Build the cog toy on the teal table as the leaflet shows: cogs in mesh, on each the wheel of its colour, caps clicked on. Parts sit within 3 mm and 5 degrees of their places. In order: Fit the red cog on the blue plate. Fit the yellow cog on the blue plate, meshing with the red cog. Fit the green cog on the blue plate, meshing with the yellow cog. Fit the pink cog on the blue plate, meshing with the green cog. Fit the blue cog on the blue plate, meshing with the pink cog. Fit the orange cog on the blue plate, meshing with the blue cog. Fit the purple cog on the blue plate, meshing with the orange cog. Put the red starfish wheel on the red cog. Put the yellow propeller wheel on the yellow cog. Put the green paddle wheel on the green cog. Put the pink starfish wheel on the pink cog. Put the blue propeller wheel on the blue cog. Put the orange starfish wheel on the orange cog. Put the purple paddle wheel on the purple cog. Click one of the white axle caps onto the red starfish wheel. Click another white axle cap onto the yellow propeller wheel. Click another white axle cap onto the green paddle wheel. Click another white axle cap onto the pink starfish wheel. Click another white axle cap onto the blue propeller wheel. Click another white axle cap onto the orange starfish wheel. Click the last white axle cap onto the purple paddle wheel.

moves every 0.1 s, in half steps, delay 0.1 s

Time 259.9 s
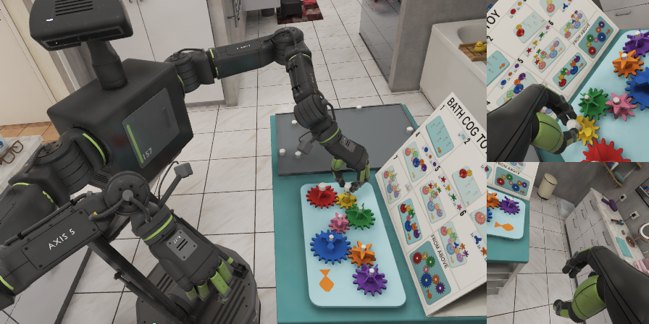C540 R467639332500600501582501442045t515517624i524576625m507577625r490540566l478539559e381604307 L548664410501600500410501544011t515468624i524442625m506443625r490458556l478458551e520605497

L500514503
L499510502
hold
hold
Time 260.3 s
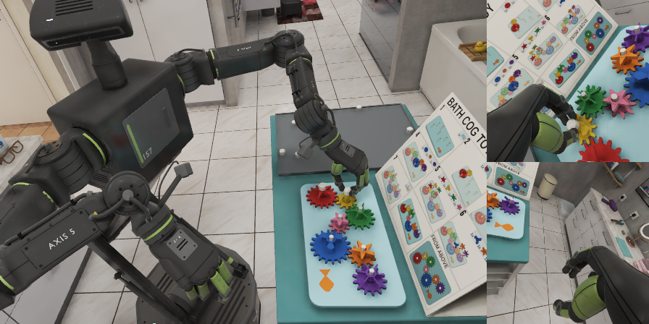C540 R467639332500600501582501442045t515517624i524576625m507577625r490540566l478539559e381604307 L548667410501600499410501544011t515468624i524442625m506443625r490458556l478458551e520606497

Lt503483494i498509496m499507496r500499500
Lt504472489i497515494m499512494
Lt505468486i497517493m499514493
L499504502t504468485
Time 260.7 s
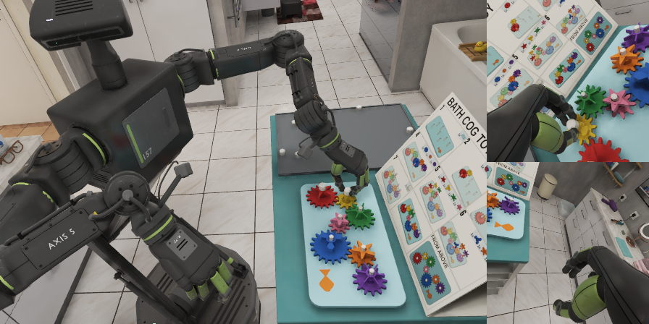C540 R467639332500600501582501442045t515517624i524576625m507577625r490540566l478539559e381604307 L548668410501600499410501544010t516468624i524442625m506443624r490457556l478458551e520606497

L499510502i496518493m499514493
L499514502
L500518503
hold
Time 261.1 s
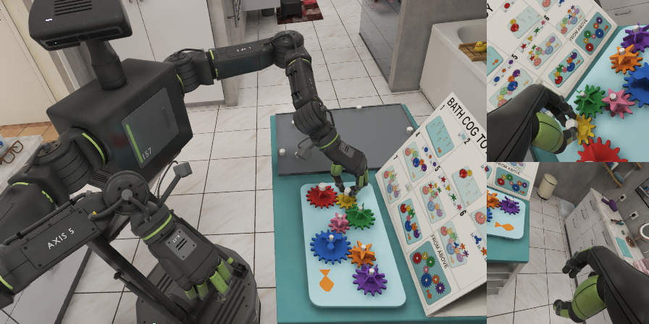C540 R466639332500600501582501442045t515517624i524576625m507577625r490540566l478539559e381604307 L548668410501600499410501545008t516466623i522441625m503445624r490457556l478458551e520607497

hold
L502502504
L502492504
L502492504t503470486i498519491m502512494
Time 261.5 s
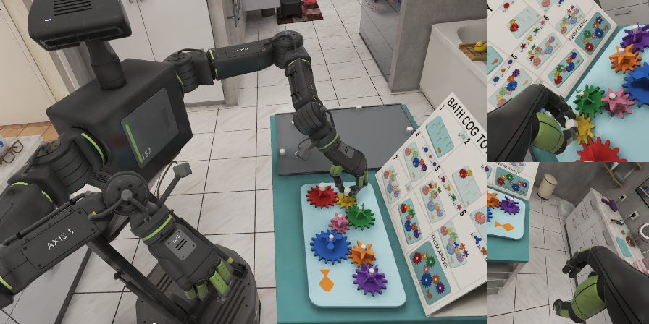C540 R466639332500600501582501442045t515517624i524576625m507577625r490540566l478539559e382604307 L548668409501600499410501545008t516466623i522441626m503445624r490457556l478458551e520607497

hold
Lt502470487i499518492
hold
Lt501476491i499515494m501510495
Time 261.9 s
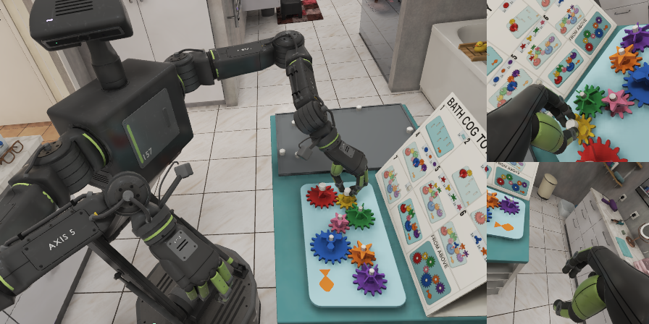C540 R467640332500600501582501442045t515517624i524576625m507577625r490540566l478539559e381604307 L548668410500600500411501545009t516467623i522441625m504445624r490457556l478458551e520607497

Lt500492498i498505499m501503499
L502498501t500501500i498499500m500499500
Lt500503500i497496500m499497500
Lt499504500i498495500m499495500
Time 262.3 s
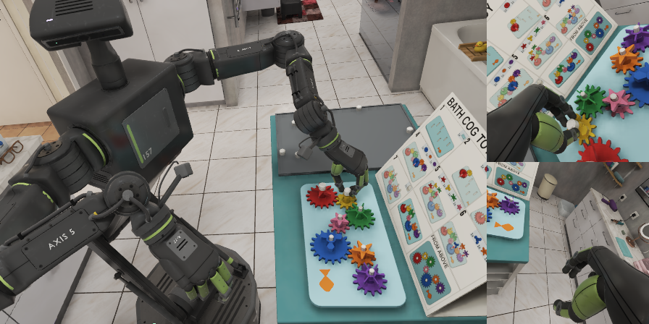C540 R467639332500600501582501442045t515517624i524576625m507577625r490540566l478539559e381604307 L548668410501600499410501544011t517469624i523441626m504444625r490457556l478458551e520607497

Lt499515499i500482499m500480500r500502504l501502503
L498496503t499521500i501480500m501477501r500501503l501503504
L498488503t499515500i502485500m502482500r500502506l500501503
L496478505t499506500m502492500r500500504l500501502
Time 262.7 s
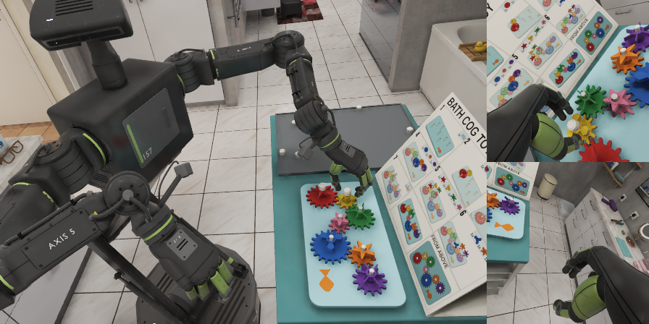C540 R467639332500600501582501442045t515517624i524576625m507577625r490540566l478539559e381604307 L548668410501600500410501544042t516483624i522424625m503426625r490459559l478460553e520607497

L490466523500504500500m502498500r500500504l500500502
L481462544500508503500i501500500m501499500r500500502
L467476571500514503500r500500502l500500502e479486575
L459496590500520500500r500500502e467496596
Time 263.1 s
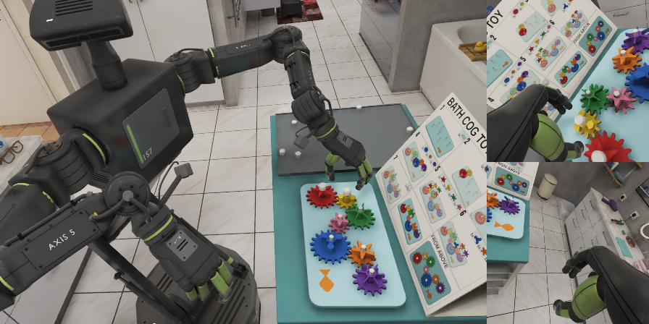C540 R467640332500600501582501442045t515517624i524576625m507577625r490540566l478539559e381604307 L546661414500600500412500547055t515489624i523418626m506419625r490459563l478460556e519604503

L455512599500522500500l501500502e456506608
L453520601499520502500r500501501
L455524599500520503500r500501501
L456526598502522501500l500500501
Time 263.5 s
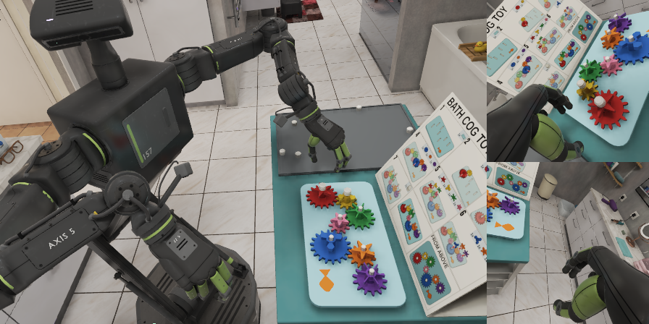C540 R467639332500600501582501442045t515517624i524576625m507577625r490540566l478539559e381604307 L537663434500600499420501559055t515489624i524418626m506418625r490459565l479460558e509605525

L453528598502522501500
L454526594500520503500
L461524581499516502500
L471522566500514500500
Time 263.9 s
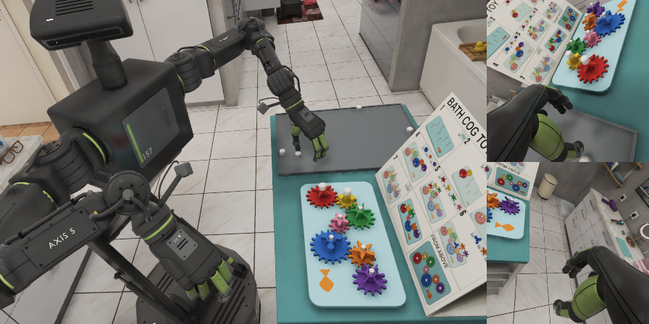C540 R467639332500600501582501442045t515517624i524576625m507577625r490540566l478539559e381604307 L527669455500600500430500571055t515489624i524418626m506418625r490460566l478460559e491609546

L478520544
L489514524502504501500
L495508509
hold
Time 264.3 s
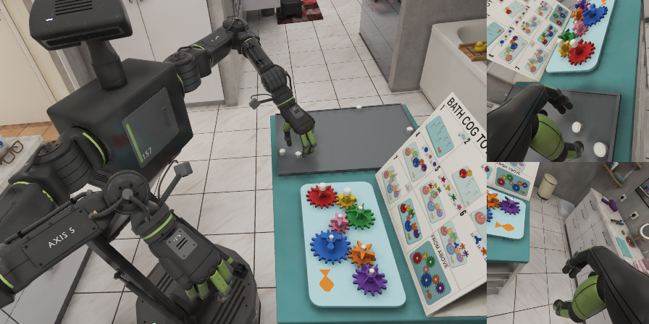C540 R467639333500600501582501442045t515517624i524576625m507577625r490540566l478539559e381604307 L522674465500600500435500576055t515489624i524418626m506418625r490460566l478460559e479610553

hold
hold
hold
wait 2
L500498497
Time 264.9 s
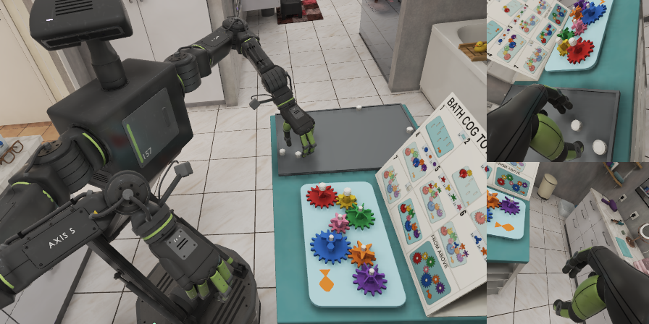C540 R467639333500600501582501442045t515517624i524576625m507577625r490540566l478539559e382604307 L522674466499600500435499576055t515489624i524418626m506418625r490460566l478460559e479610553

hold
hold
hold
L498514503t500487501i500512500m500512500
